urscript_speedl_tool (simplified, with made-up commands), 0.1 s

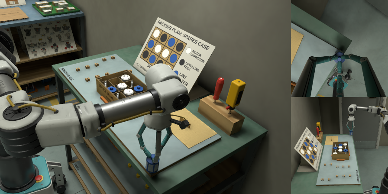R 71 677 629, 0 100 0, -81 0 -59, 11, tips 0 -12 198, 10 6 199, -11 6 198. Base. Camera 764, 4 57 82, 100 -7 0

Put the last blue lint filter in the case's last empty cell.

speedl(in_tool([-0.084, -0.023, -0.197, 0.00, -0.01, -0.04]), a=5)
rq_move(255)
set_thumb([0.000, 0.000, 0.000])
set_index([-0.009, -0.008, -0.008])
set_middle([0.000, 0.000, 0.000])
set_base([0.000, 0.000, 0.00])
